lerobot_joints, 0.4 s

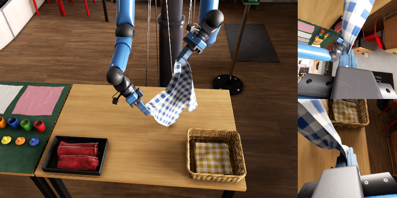R joints -6 34 59 41 -78 -106, 670 -13 251, 18 66 -73, 91 16 38, 6. L joints 4 13 131 39 -107 142, 516 112 448, 46 -57 -69, 83 56 9, 2. Torso joints 832. Base. Camera 1448 169 1156, -68 -15 -72, -18 98 -3
{"right_j1.pos": -5.7, "right_j2.pos": 33.9, "right_j3.pos": 58.8, "right_j4.pos": 40.9, "right_j5.pos": -77.6, "right_j6.pos": -105.8, "right_grip.pos": 7, "left_j1.pos": 4.0, "left_j2.pos": 12.5, "left_j3.pos": 130.5, "left_j4.pos": 38.8, "left_j5.pos": -107.3, "left_j6.pos": 141.9, "left_grip.pos": 2, "t1.pos": 832.1, "forward.pos": 0.0, "left.pos": 0.0, "turn_left.pos": 0.0}

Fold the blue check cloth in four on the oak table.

{"right_j1.pos": -7.9, "right_j2.pos": 33.3, "right_j3.pos": 67.6, "right_j4.pos": 34.4, "right_j5.pos": -82.0, "right_j6.pos": -108.6, "right_grip.pos": 5, "left_j1.pos": 9.0, "left_j2.pos": 5.3, "left_j3.pos": 135.7, "left_j4.pos": 37.5, "left_j5.pos": -105.4, "left_j6.pos": 139.0, "left_grip.pos": 0, "t1.pos": 832.1, "forward.pos": 0.0, "left.pos": -0.2, "turn_left.pos": 0.0}
